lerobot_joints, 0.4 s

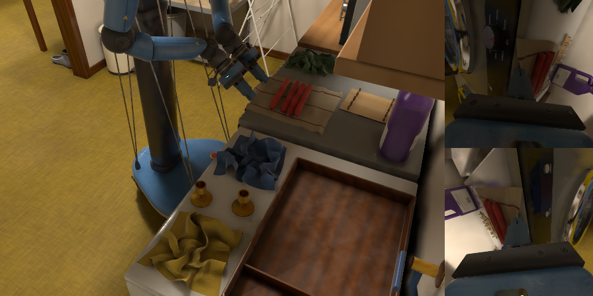R joints -55 -25 102 -51 -55 -11, 353 -71 863, 77 -1 -64, -64 1 -77, 2. L joints -58 -23 100 -50 -57 -12, 354 51 862, 77 -1 -64, 64 -1 77, 2. Torso joints 796. Base. Camera 757 -1108 1610, -33 66 -67, 89 45 0
{"right_j1.pos": -55.5, "right_j2.pos": -25.4, "right_j3.pos": 101.6, "right_j4.pos": -51.1, "right_j5.pos": -55.3, "right_j6.pos": -11.1, "right_grip.pos": 2, "left_j1.pos": -57.5, "left_j2.pos": -23.2, "left_j3.pos": 100.5, "left_j4.pos": -50.1, "left_j5.pos": -56.7, "left_j6.pos": -12.2, "left_grip.pos": 2, "t1.pos": 796.4, "forward.pos": 0.0, "left.pos": 0.0, "turn_left.pos": 0.0}

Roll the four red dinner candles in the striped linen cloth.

{"right_j1.pos": -54.9, "right_j2.pos": -25.4, "right_j3.pos": 102.6, "right_j4.pos": -49.3, "right_j5.pos": -55.7, "right_j6.pos": -13.1, "right_grip.pos": 3, "left_j1.pos": -57.0, "left_j2.pos": -23.3, "left_j3.pos": 101.5, "left_j4.pos": -48.6, "left_j5.pos": -57.0, "left_j6.pos": -13.9, "left_grip.pos": 3, "t1.pos": 796.4, "forward.pos": 0.0, "left.pos": 0.1, "turn_left.pos": 0.0}
